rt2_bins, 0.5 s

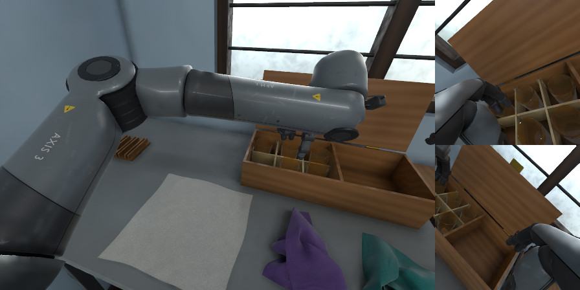R 529 -320 227, -1 0 -100, 99 17 -1, 96, tips 17 -13 122, 29 106 123, 6 107 125, -18 107 121. L 595 -42 157, 0 1 -100, -93 -37 0, 69, tips 17 -4 124, 27 -89 125, 6 -90 125, -13 -40 66. Base. Head 17 34. Camera 135 27 440, 79 24 -56, 30 -96 0

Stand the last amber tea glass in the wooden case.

0 128 128 128 128 128 128 0 128 128 128 128 128 128 128 128 128 128 128 128 126 145 134 128 127 117 62 128 129 128 128 127 128 128 128 128 128 128 128 128 128 128 128 128
